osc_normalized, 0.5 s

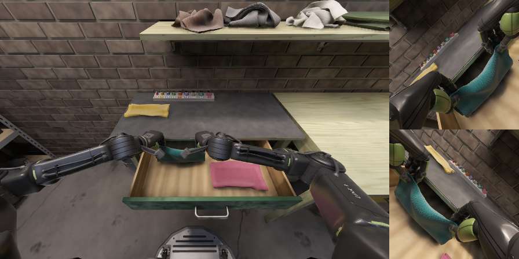R 463 -24 794, 16 5 -99, 95 26 17, 0, tips 18 45 122, 21 61 126, 4 56 125, -12 51 122, -28 53 109. L 465 157 795, 17 -4 -98, -94 29 -18, 1, tips 18 -44 121, 21 -61 126, 4 -59 125, -13 -52 122, -27 -55 109. Base. Head 0 45. Camera 103 1 1279, 71 0 -71, 0 -100 0

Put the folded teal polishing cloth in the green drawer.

[-0.174, 0.003, -0.058, -0.023, 0.062, -0.002, 1.00, 0.000, 0.000, 0.000, 0.000, 0.000, 0.000, 0.000, 0.000, 0.000, 0.000, 0.000, 0.000, 0.000, 0.000, 0.000, -0.177, 0.001, -0.062, 0.019, 0.068, 0.000, 1.00, 0.000, 0.000, 0.000, 0.000, 0.000, 0.000, 0.000, 0.000, 0.000, 0.000, 0.000, 0.000, 0.000, 0.000, 0.000, 0.000, 0.000, 0.000, 0.000, 0.000]
